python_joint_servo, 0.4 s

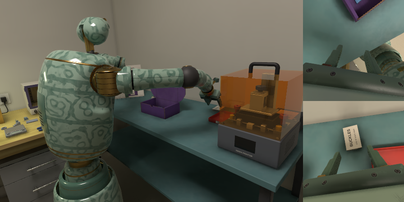R joints 104 30 -107 63 -116 46 -159, 776 -219 58, 61 13 -78, 22 -98 1, 68. L joints 121 53 -100 141 120 -95 77, 391 171 134, 12 -8 -99, -63 -78 -1, 56. Torso joints 194. Base. Camera -166 -934 435, 53 80 -28, 82 -57 -7
right.servo_j([1.815, 0.520, -1.859, 1.107, -2.027, 0.796, -2.784])
right.gripper.move(0.068)
left.servo_j([2.113, 0.920, -1.740, 2.454, 2.100, -1.664, 1.349])
left.gripper.move(0.056)
torso.move(0.194)
base.move(0.000, 0.000, 0.000)

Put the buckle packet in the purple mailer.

right.servo_j([1.779, 0.473, -1.844, 1.016, -1.996, 0.764, -2.824])
left.servo_j([2.112, 0.921, -1.740, 2.452, 2.099, -1.664, 1.347])
